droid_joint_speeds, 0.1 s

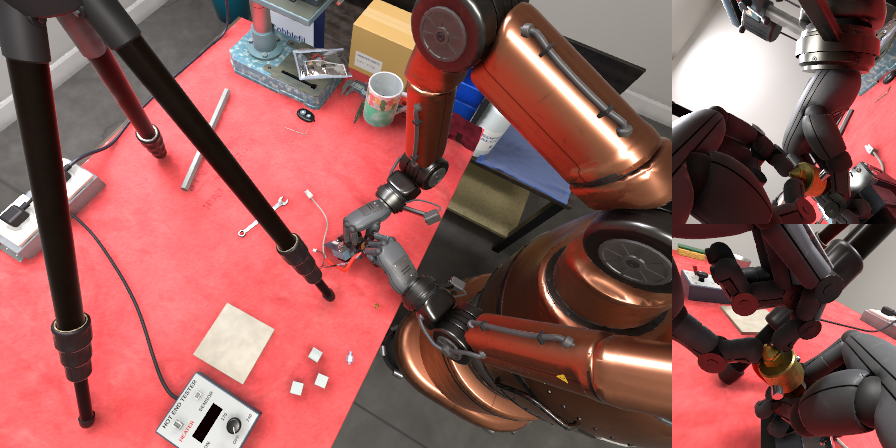R joints 106 47 0 125 -81 -69 26, 121 -476 814, 59 19 -79, 61 -74 28, 0, tips 12 46 100, 17 32 101, 4 28 97, -8 37 47. L joints -60 92 6 84 -52 -53 -3, 116 -459 863, -13 -68 -72, 36 65 -67, 1, tips 15 -28 90, 16 -46 92, 6 -37 53, -9 -35 48. Torso joints 141. Camera 358 -435 1466, -38 -15 -91, -49 87 6

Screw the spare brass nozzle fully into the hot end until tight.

[0.00, 0.00, 0.00, 0.00, 0.00, 0.00, 0.00, 1.00, 0.000, 0.000, 0.000, 0.000, 0.000, 0.000, 0.000, 0.000, 0.000, 0.000, 0.000, 0.000, -0.06, -0.01, -0.15, -0.12, -0.43, -0.04, 0.00, 1.00, 0.000, 0.000, 0.000, 0.000, 0.000, 0.000, 0.000, 0.000, 0.000, 0.000, -0.009, -0.006, 0.000]
